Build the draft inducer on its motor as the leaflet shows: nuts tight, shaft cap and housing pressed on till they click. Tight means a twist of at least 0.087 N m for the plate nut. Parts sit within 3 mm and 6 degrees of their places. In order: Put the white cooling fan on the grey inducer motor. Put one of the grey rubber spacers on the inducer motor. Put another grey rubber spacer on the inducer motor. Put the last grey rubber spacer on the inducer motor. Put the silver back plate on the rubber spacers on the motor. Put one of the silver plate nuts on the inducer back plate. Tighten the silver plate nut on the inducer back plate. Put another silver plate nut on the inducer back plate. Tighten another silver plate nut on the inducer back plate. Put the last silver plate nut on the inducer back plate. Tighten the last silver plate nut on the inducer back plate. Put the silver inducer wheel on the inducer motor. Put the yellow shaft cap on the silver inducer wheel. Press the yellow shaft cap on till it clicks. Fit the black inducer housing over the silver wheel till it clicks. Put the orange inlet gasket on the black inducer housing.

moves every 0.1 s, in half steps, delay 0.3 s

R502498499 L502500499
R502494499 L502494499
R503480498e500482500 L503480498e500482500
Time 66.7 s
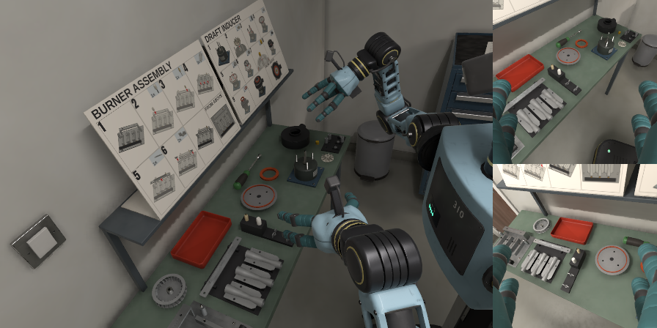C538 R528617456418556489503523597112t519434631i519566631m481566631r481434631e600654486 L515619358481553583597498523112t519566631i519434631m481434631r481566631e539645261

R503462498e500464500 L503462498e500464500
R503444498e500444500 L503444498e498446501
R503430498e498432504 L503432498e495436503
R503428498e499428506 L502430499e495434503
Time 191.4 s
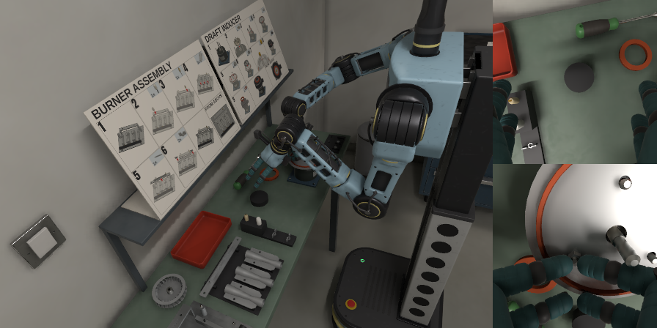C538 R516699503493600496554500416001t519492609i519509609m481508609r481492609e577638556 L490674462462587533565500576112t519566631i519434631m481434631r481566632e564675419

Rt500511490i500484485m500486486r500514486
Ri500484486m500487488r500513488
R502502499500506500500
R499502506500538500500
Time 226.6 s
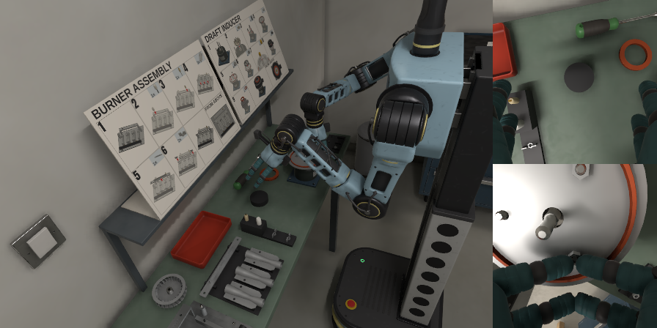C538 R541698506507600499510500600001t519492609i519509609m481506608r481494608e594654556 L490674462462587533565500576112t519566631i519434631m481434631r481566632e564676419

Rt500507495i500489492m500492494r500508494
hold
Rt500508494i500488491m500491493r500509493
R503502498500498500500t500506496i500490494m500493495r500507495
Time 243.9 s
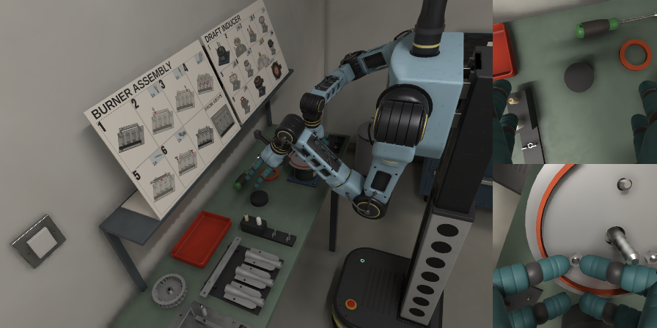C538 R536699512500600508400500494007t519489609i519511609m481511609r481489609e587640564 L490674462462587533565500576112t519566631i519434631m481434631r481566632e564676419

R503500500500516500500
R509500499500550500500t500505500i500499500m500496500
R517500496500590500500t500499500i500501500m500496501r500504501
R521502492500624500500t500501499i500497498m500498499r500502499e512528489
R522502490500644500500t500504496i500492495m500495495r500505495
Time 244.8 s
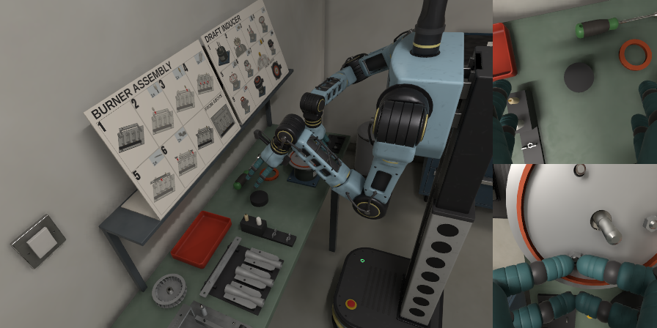C538 R539699511504600506419500558001t519492609i519509609m481506608r481494608e590645562 L490674462462587533565500576112t519566631i519434631m481434631r481566632e564676419

R504502475500656500500e517540471
R500502476500648500500
R499502481500610500500
hold
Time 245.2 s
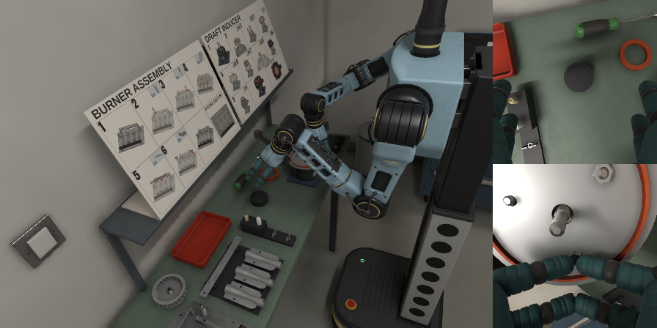C538 R541699507508600501488500599001t519492609i519509609m481506607r481495607e593652558 L490674462462587533565500576112t519566631i519434631m481434631r481566632e564676419

hold
hold
hold
hold
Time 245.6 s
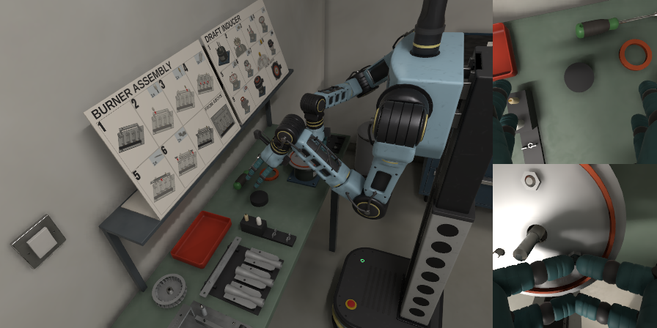C538 R540699504507600497544500590001t519492609i519509609m481506607r481495607e594656555 L490674462462587533565500576112t519566631i519434631m481434631r481566632e564676419

R504502499500496500500t500506495i500490493m500493495r500507495
R504502502500486500500t500502499i500497498m500498499r500502499
R505502507500450500500t500499500i500501500m500501500r500499500
R506502513500412500500t500496500i500504500m500503500r500497500
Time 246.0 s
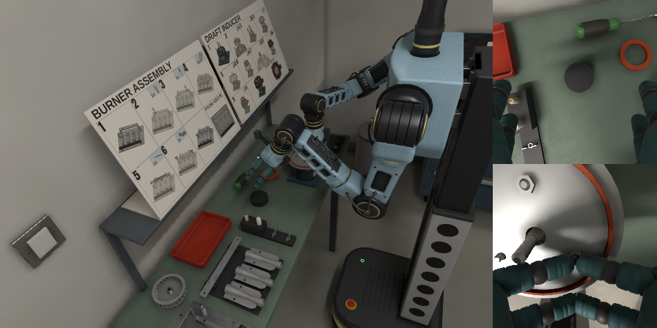C538 R540699504507600496545500589001t519492609i519509609m481506607r481495607e594656555 L490674462462587533565500576112t519566631i519434631m481434631r481566632e564676419

R504502519502376499500
R502502523502358499500e479456529
R496500525502350499500t500499500
R492498523499346498500m500501500r500498500
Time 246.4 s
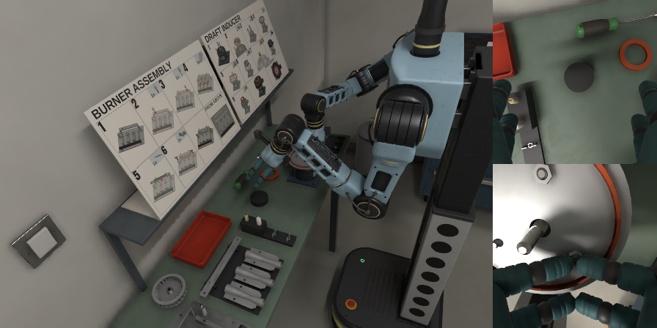C538 R541699506507600499510500600006t519489609i519511609m481508608r481492608e593653557 L490674462462587533565500576112t519566631i519434631m481434631r481566632e564676419

R487498519499346498500i500499500m500502500
R484498516499346498500m500502501r500497501
R479498512500346500500m500502501
R479498508500352500500e481460515
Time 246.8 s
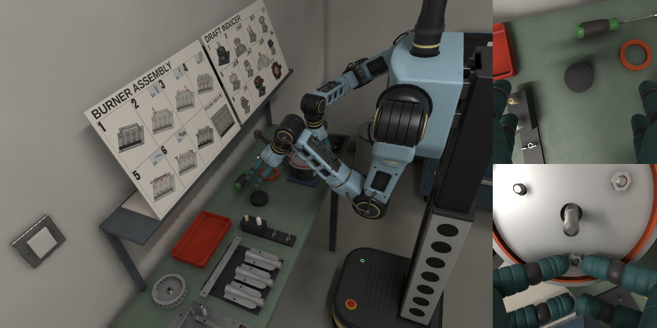C538 R539699510506600505434500575008t519488609i519513609m481509608r481491608e590646561 L490674462462587533565500576112t519566631i519434631m481434631r481566632e564676419

R483498504500392500500
R491498501500438500500
hold
R502500499500492500500
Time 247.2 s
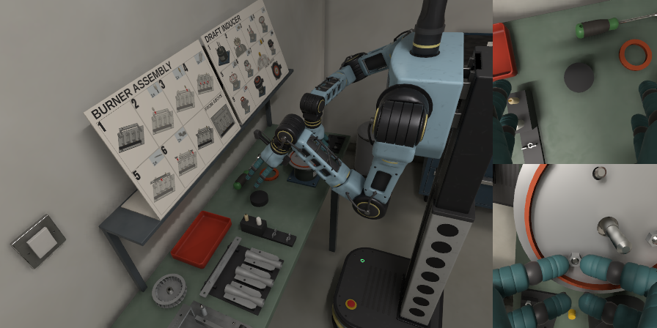C538 R536699512500600508400500506007t519488609i519512609m481511608r481489608e587641564 L490674462462587533565500576112t519566631i519434631m481434631r481566632e564676419

R502500499
hold
hold
R502498499500504500500t500505500i500495500m500496501r500504501
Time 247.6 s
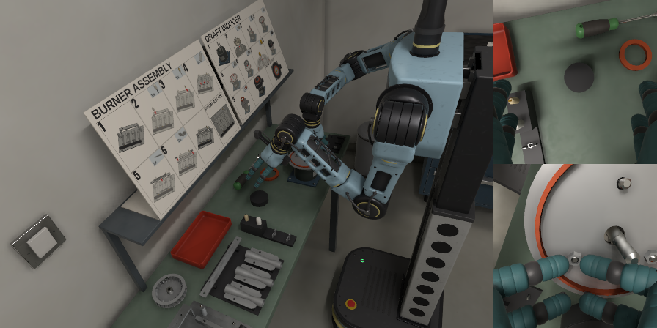C538 R535699512500600508400500495007t519488609i519512609m481511608r481489609e587640564 L490674462462587533565500576112t519566631i519434631m481434631r481566632e564676419

R504498499500514500500
R510498498500550500500t500505500i500495500m500495500r500505500
R517500496500590500500t500501500i500499500
R521502492500624500500t500502498i500495497m500497497r500504497
R524502488500644500500t500503496i500495495m500497496r500504496e516536484
R522502482500652500500t500505497i500493495m500495496r500505496e516538481
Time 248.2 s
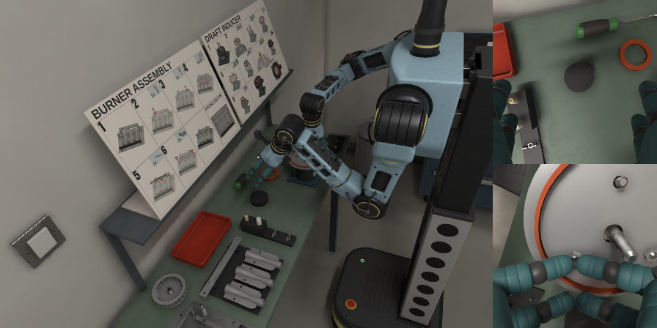C538 R536699512501600508400500508001t519492610i519509610m481507609r481493609e588641564 L490674462462587533565500576112t519566631i519434631m481434631r481566632e564676419

R520502479502654499500r500505496e515538480
R514500475502654499500t500506497i500492496m500494497r500505497e517542476
R509502474500656500500t500506496i500491494m500494496r500506496e518542473
R503502473500656500500
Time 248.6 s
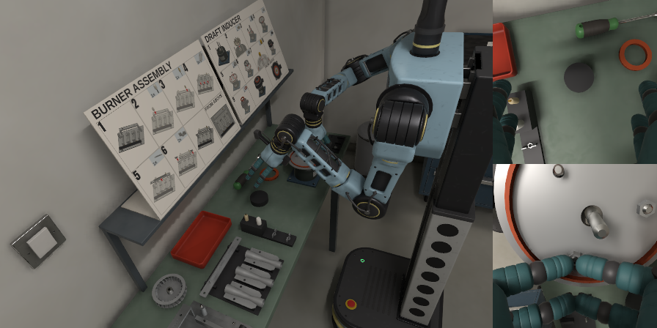C538 R539699510506600505433500574001t519492609i519509609m481506608r481494608e590647561 L490674462462587533565500576112t519566631i519434631m481434631r481566632e564676419

R500502476500648500500t500506495i500490493m500493495r500507495
R499502481500608500500
R499502488500564500500t500507495i500489492m500492494r500508494
hold
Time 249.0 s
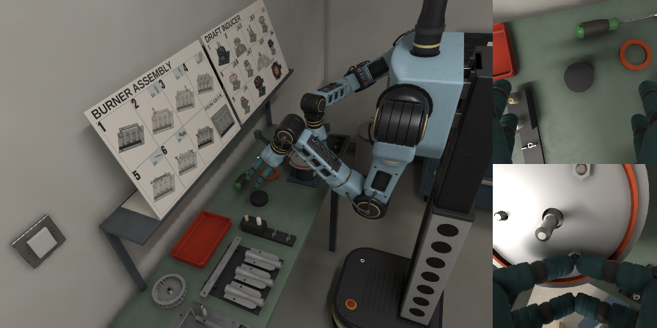C538 R541699506507600499510500600001t519492609i519509609m481506608r481494608e593653557 L490674462462587533565500576112t519566631i519434631m481434631r481566632e564676419

Rt500508494i500488491m500491493r500509493
hold
hold
R504502499502494499500t500506496i500490493m500493495r500507495
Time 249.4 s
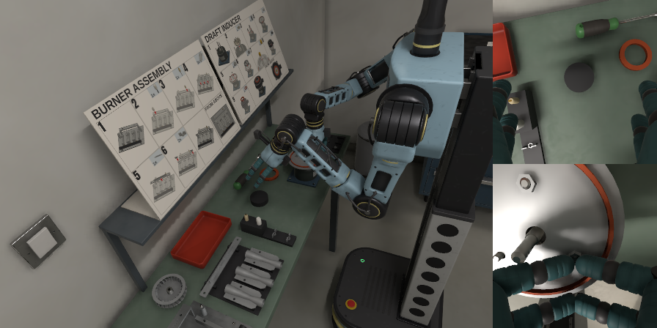C538 R540699504506600496546500589000t519492609i519508609m481505608r481495608e594656555 L490674462462587533565500576112t519566631i519434631m481434631r481566632e564676419

R504502502502484499500t500502499i500497498m500498499r500503499
R505502507500448500500t500499500i500501500m500501500r500499500
R506502513500410500500t500496500i500504500m500503500r500497500
R504502519499376498500m500503499r500497499e483462529
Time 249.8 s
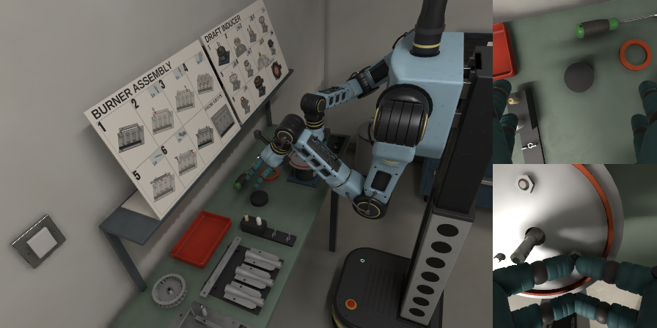C538 R540699504507600497544500590000t519492609i519509609m481505608r481494608e594656555 L490674462462587533565500576112t519566631i519434631m481434631r481566632e564676419

R502502523500356497500e479456529
R496500525500348497500t500499500e479454529
R492498523500346500500e480454527
R487498519500346500500
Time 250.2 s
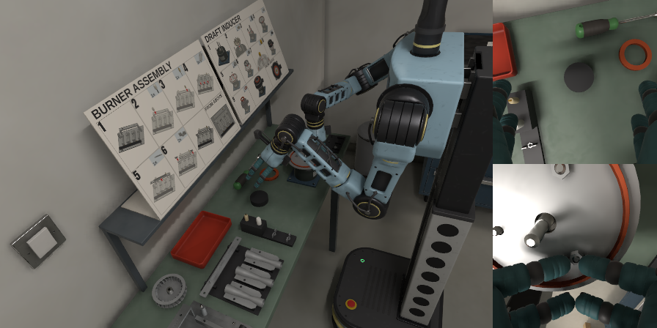C538 R541699507507600501490500600007t519488609i519512609m481509608r481491608e592651558 L490674462462587533565500576112t519566631i519434631m481434631r481566632e564676419

R484498516500346500500i500499500m500501501r500498501
R479498512500346500500m500502501
R479498508499354498500
R483498504502392499500
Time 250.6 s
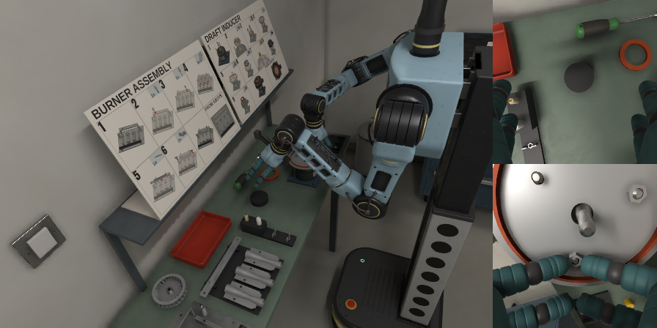C538 R539699511504600507420499559008t519488609i519512609m481509607r481491608e589644562 L490674462462587533565500576112t519566631i519434631m481434631r481566632e564676419

hold
R497500500500474500500
Rm500501501
R502500499r500499501
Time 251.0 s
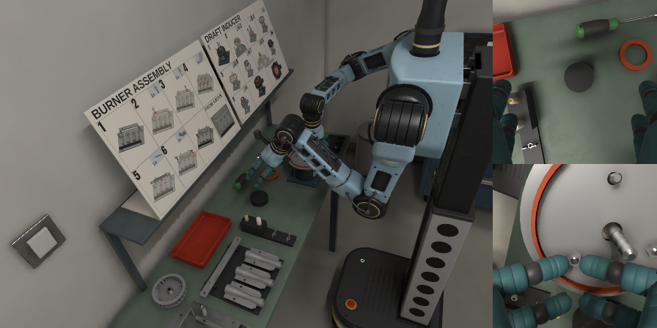C538 R536699512500600508400500498007t519488609i519511609m481511608r481489608e587640564 L490674462462587533565500576112t519566631i519434631m481434631r481566632e564676419

hold
Rt500505500i500495500m500495500r500504500
R503498498500504500500m500495500r500505500
R504498499500514500500t500505500i500497500m500495500r500505500
R510500498500550500500t500501500i500499500
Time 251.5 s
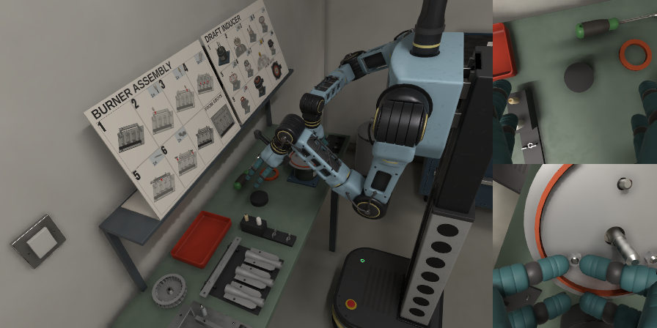C538 R535699512500600508400500495007t519488609i519511609m481511609r481489609e587640564 L490674462462587533565500576112t519566631i519434631m481434631r481566632e564676419

R517502496500590500500t500502497i500495496m500497497r500503497e508518494
R521502492500624500500t500503497m500496496r500503496e512526489
R524502488500644500500t500505497i500493496m500495496r500505496e514532485
R523500484500652500500m500495496e516538481
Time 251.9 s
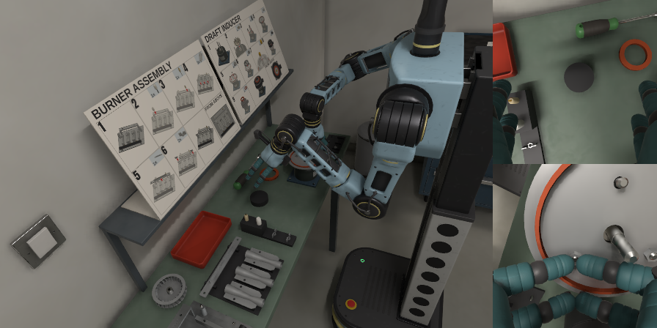C538 R536699512501600508400500508001t519492610i519509610m481507609r481493609e588641563 L490674462462587533565500576112t519566631i519434631m481434631r481566632e564676419

R520500479500654500500i500492495m500494497r500506497e517542479
R514502478502654499500t500506496i500491494m500494496r500506496e517542476
R510502476502654499500e518544473
R504502475502656499500i500490493m500493495r500507495e517544469
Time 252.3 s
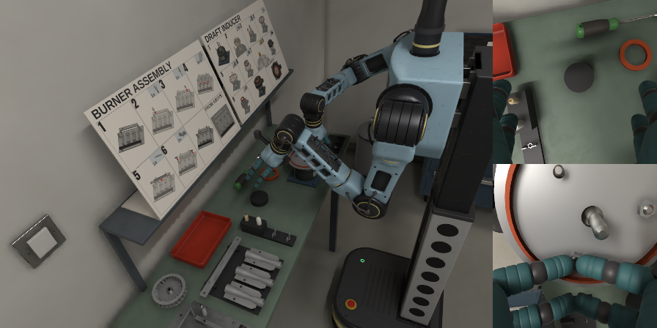C538 R539699510506600505433500574001t519492609i519509609m481506608r481494608e590647561 L490674462462587533565500576112t519566631i519434631m481434631r481566632e564676419

R500502476500648500500e518542470
R499502481500610500500t500507495i500489492m500492494r500508494
R500502490500564500500
Rt500508494i500488491m500491493r500509493
